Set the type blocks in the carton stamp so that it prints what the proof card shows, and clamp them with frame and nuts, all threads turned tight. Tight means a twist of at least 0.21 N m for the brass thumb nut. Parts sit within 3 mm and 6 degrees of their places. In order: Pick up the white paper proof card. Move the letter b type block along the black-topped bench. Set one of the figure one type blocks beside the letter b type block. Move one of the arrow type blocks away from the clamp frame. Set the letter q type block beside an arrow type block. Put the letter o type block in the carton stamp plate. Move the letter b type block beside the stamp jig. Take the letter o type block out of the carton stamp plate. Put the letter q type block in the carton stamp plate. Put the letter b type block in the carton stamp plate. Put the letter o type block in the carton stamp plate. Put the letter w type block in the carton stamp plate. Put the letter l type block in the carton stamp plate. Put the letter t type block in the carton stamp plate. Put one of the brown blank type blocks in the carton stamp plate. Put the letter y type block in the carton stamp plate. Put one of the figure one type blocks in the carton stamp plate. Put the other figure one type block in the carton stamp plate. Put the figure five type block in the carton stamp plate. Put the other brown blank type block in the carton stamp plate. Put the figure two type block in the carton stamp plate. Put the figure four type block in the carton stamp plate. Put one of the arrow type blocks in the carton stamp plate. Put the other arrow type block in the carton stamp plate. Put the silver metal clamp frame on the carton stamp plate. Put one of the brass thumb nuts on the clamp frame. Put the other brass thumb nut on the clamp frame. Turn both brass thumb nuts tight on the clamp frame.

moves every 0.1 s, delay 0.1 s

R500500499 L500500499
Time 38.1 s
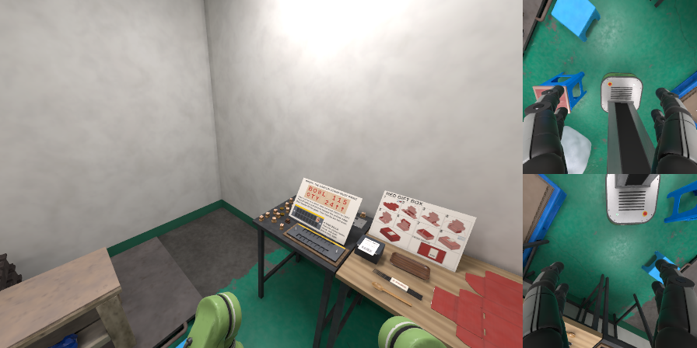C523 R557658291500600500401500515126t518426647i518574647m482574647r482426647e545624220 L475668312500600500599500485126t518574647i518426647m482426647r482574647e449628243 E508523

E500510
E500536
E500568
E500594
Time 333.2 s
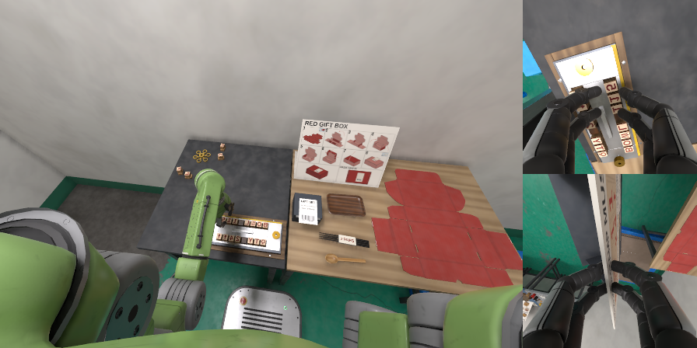C555 R660604193534593485501516599000t519494645i518507646m482507646r482494646e581594223 L458688329500600500543500590023t518520647i518480647m482480647r482520647e449636254 E508555

hold
hold
hold
hold
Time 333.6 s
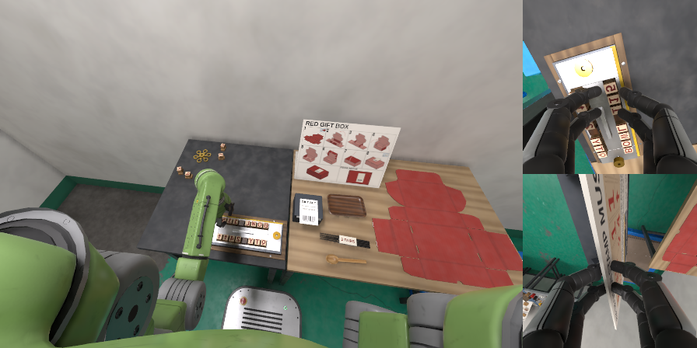C555 R660604193534593485501516599000t519494645i518507646m482507646r482494646e581594222 L458688329500600500543500590023t518520647i518480647m482480647r482520647e449635253 E508555

hold
hold
R499498511499497500500 L499484501500499500500
R500500521499493500500e502506506 L499469502500495500500
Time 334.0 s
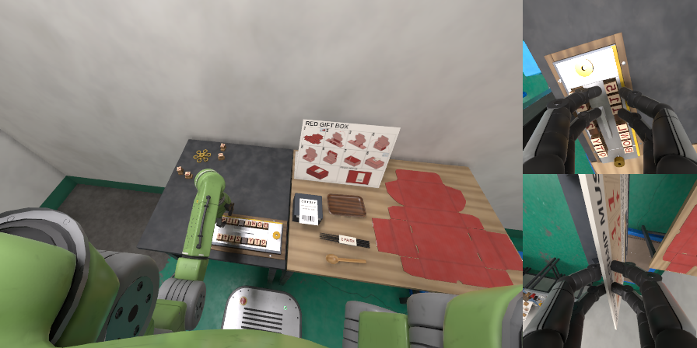C555 R660604193534593485501516599000t519494645i518507646m482507646r482494646e581594223 L458687329500600500542500591023t518520647i518480647m482480647r482520647e449635254 E508555

R501501530500489501500e502509508 L498473509500477500500e500493504
R501502539500487501500 L498484516499458500500
R502502548500484501500e502509513 L498493521499449499500
R502501555500481500500e504510514 L497498522499447500500
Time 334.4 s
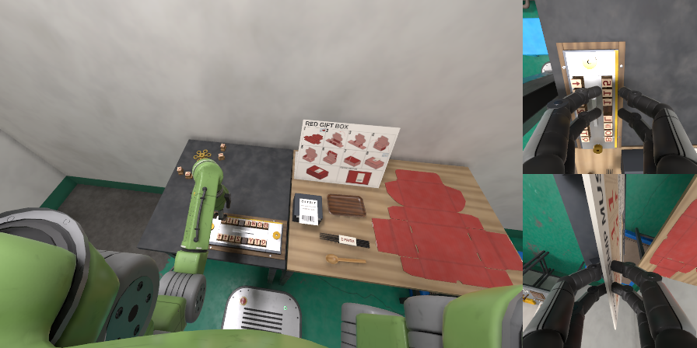C555 R661606208535593491484516597000t519494645i518508646m482507646r482494646e582598228 L458677334500600500500500600023t518520647i518480647m482480647r482520647e449631261 E508555

R501503559500480499500e499507516 L497500522499447500500e501494512
R498503562500479499500 L497500521500446500500
R492503563500477500500 L496501519500446500500
R488502562500477500500 L495499517501446500500
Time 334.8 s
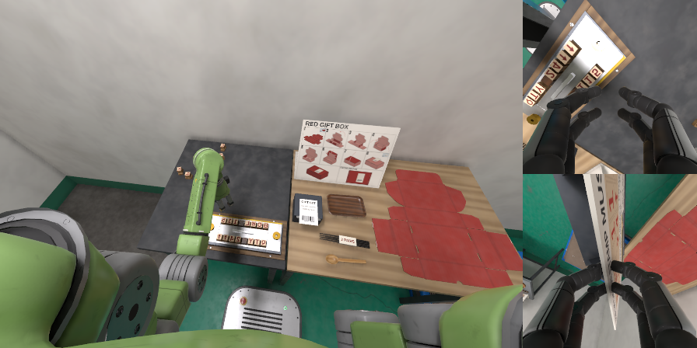C555 R662608231537593500458516589000t519494645i518507646m482507646r482494646e581601233 L458678342500600499435501576023t518520647i518480647m482480647r482520647e450628267 E508555

R483503561500477500500 L492499513501446500500
R480502560501477500500 L487499507500447500500
R477502559501478500500t499524485i500464476 L482499502500447500500
R475501558501479500500 L479500498500446500500
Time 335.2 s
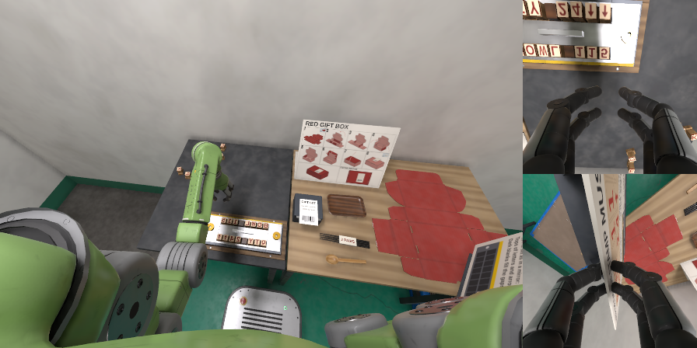C555 R657611259534593512430516570000t519494645i518507646m482507646r482494646e578602240 L455677348500600500400500504023t518520647i518480647m482480647r482520647e450624272 E508555

R471500556500479500500 L478500497500446500500
R467500555500479500500 L477500497500447500500
R464500554501480500500 L478500498500447500500
R462500552501481500500 L478500497500447500500
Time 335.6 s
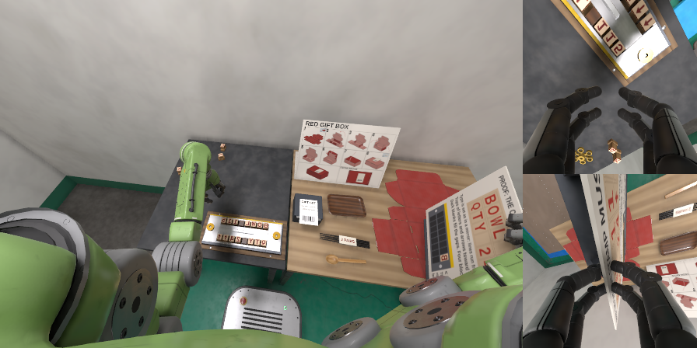C555 R645612286528593522412516544000t518494645i518507646m482507646r482494646e574603247 L446677348500600500429500429023t518520647i518480647m482480647r482520647e448621271 E508555

R459499550501481500500 L478499497500446501500
R456499547501482500500 L478500497500446501500
R453498544500482499500 L478500497500447500500
R450498541500482500500 L478499497500446500500
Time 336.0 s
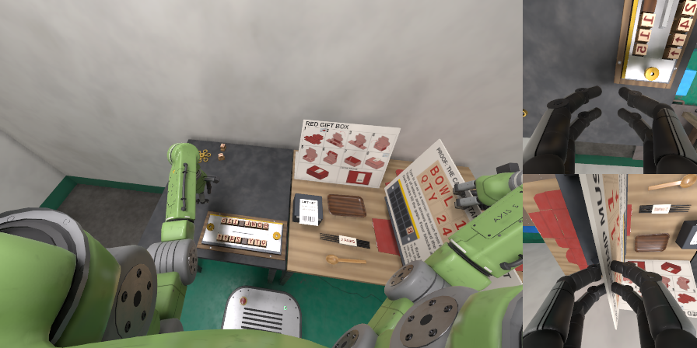C555 R625613311519593530402515515000t518494645i518507646m482507646r482494646e568604254 L435678347500600500513500401023t518520647i518480647m482480647r482520647e445616271 E508555

R447497538501483500500 L478499497500446500500
R445497536501483500500 L478500497500447500500
R443497532501483500500 L478500497500447501500
R442497528501483500500 L478499497500447501500
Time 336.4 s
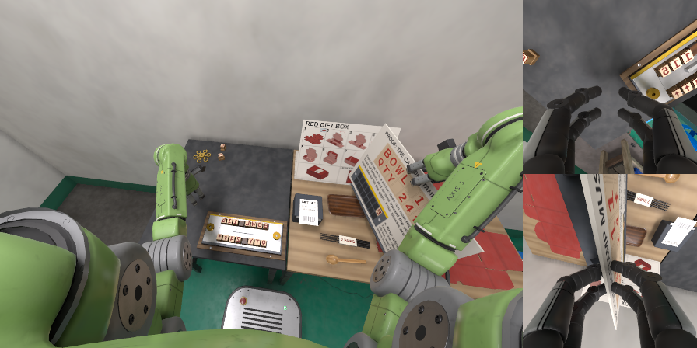C555 R602613329511593534402516488000t518494645i518507646m482507646r482494646e562604259 L426678346501600500581499442023t518520647i518480647m482480647r482520647e443613271 E508555

R440498524500483500500 L479499497500447500500e495497503
R439497520500483500500 L481499497500450500500
R437497516501482501500 L485500497500460501500
R436498512501482501500 L489500497500472501500
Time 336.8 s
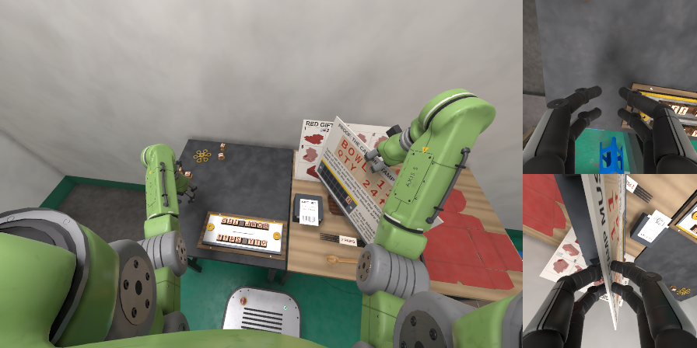C555 R579613339503594535407516467000t518494645i518507646m482507646r482494646e557604261 L418678346501600500600499507023t518520647i518480647m482480647r482520647e441611272 E508555

R436498507501483501500 L494499498500486500500e498501502
R436497503501483500500 L498498499500496500500e499503501
R436497499500483500500 L500499499
R436497496500483501500
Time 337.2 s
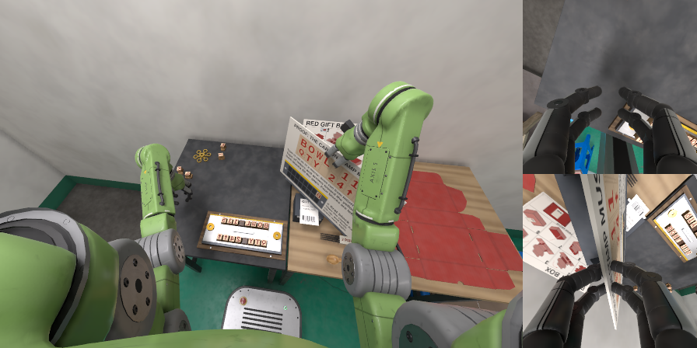C555 R551612344493593535419515444000t518494645i518507646m482507646r482494646e550604263 L416677345501600500594500533023t518520647i518480647m482480647r482520647e441611272 E508555

R437498491501483501500
R440498487501483501500e484500496
R446498485500485500500e486500496
R453497485500487500500e487500497
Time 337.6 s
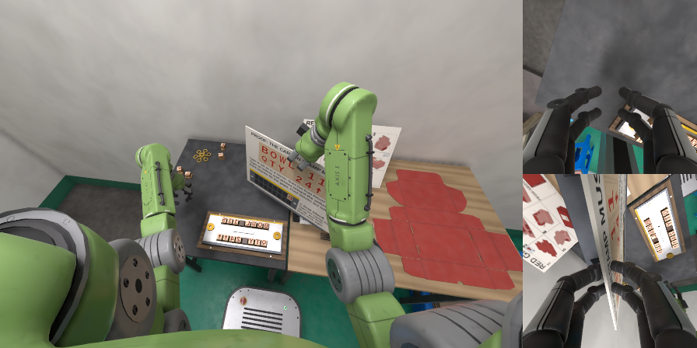C555 R520613340483593531438515423000t518494645i518507646m482507646r482494646e541604262 L416678345500600500594500533023t518520647i518480647m482480647r482520647e441611273 E508555

R461497486501489501500e490501498
R469497489501491501500e491501499
R478498492500493501500e493501500
R485498494500495501500e495500499
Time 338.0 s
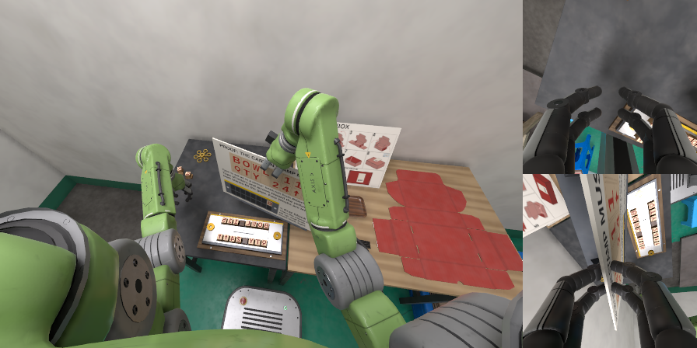C555 R504613336479593529450515415000t518494645i518507646m482507646r482494646e537604262 L416678346500600500594500533023t518520647i518480647m482480647r482520647e441611273 E508555

R493497496
R499497497501499500500
hold
hold
